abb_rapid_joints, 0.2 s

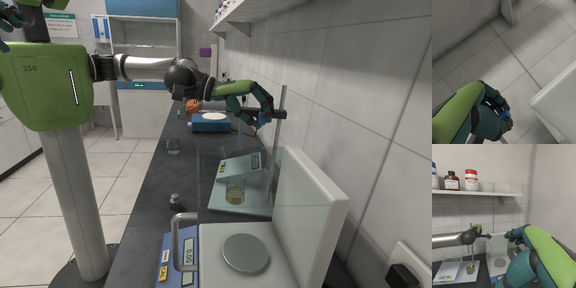R joints 65 26 -11 115 69 -87 48, 506 -90 474, 13 73 -68, 87 24 42, 96, tips 15 -12 123, 21 106 124, 4 106 125, -13 107 122, -28 104 102. L joints 93 32 -91 72 15 -78 86, 794 315 307, 51 42 -75, -60 -45 -66, 12, tips 15 -34 124, 20 -61 125, 4 -61 125, -13 -60 122, -28 -58 109. Camera 1103 -111 469, -68 62 -40, 66 75 4
T_ROB_R: MoveAbsJ [65.1,25.8,-11.4,115.0,69.1,-87.3,47.6], vmax, fine, tool0;
T_ROB_R: g_MoveTo 96.0;
T_ROB_R: Set_thumb [14.9,-12.0,123.1];
T_ROB_R: Set_index [21.1,105.6,124.2];
T_ROB_R: Set_middle [3.9,106.3,125.3];
T_ROB_R: Set_ring [-12.6,106.7,121.6];
T_ROB_R: Set_little [-28.2,104.3,102.2];
T_ROB_L: MoveAbsJ [93.1,32.2,-91.3,72.0,14.5,-78.4,85.5], vmax, fine, tool0;
T_ROB_L: g_MoveTo 12.0;
T_ROB_L: Set_thumb [15.1,-33.6,123.9];
T_ROB_L: Set_index [20.3,-60.6,125.4];
T_ROB_L: Set_middle [3.5,-60.7,124.9];
T_ROB_L: Set_ring [-12.5,-60.1,122.1];
T_ROB_L: Set_little [-27.7,-58.1,109.2];

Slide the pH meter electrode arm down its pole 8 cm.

T_ROB_L: MoveAbsJ [91.9,32.3,-91.5,72.2,13.5,-78.2,86.7], vmax, fine, tool0;
T_ROB_L: g_MoveTo 0.4;
T_ROB_L: Set_thumb [17.2,-54.9,116.0];
T_ROB_L: Set_index [19.9,-48.6,121.4];
T_ROB_L: Set_middle [3.9,-57.0,123.2];
T_ROB_L: Set_ring [-12.6,-55.1,120.4];
T_ROB_L: Set_little [-27.6,-58.0,109.2];
